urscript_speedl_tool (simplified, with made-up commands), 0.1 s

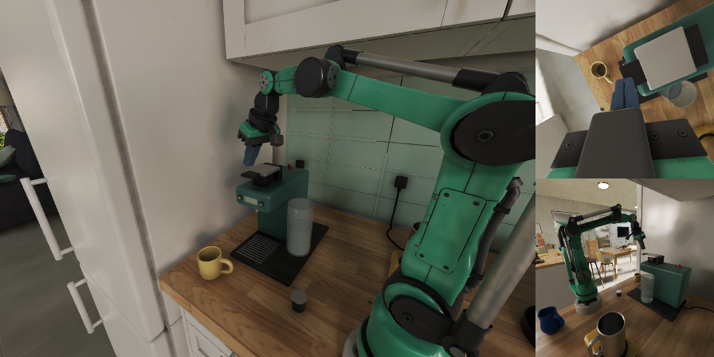R -43 128 469, -30 89 34, 75 0 67, 0. Camera 427, 0 35 94, 100 0 0

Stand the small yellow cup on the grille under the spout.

speedl(in_tool([-0.069, -0.109, 0.019, 0.05, 0.15, -0.15]), a=5)
rq_move(208)
